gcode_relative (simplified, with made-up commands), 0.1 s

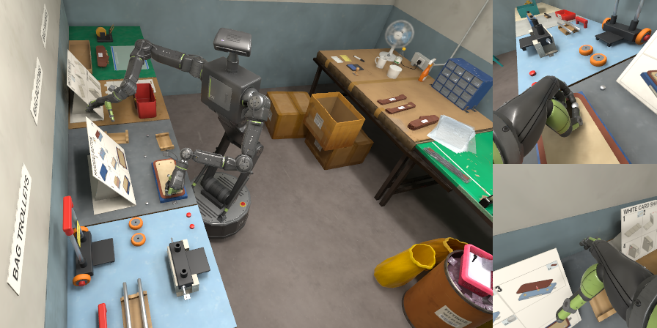R 581 -385 242, 55 18 -82, 30 -95 -1, 96, tips 15 -31 112, 21 125 112, 4 125 113, -12 125 109, -29 121 88. L 556 95 37, 37 -31 -87, -63 -78 1, 3, tips 18 -33 106, 18 -58 108, 6 -45 62, -10 -43 56, -22 -42 51. Base. Camera 1219 944 1332, -61 -38 -70, -64 76 15

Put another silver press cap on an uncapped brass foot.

T2 G91 G1 X0.0 Y0.0 Z0.0 A0.0 B0.0 C0.0 S2.7
T2 M100 (thumb) 0.4 2.5 0.5
T2 M100 (index) -0.5 -3.5 1.1
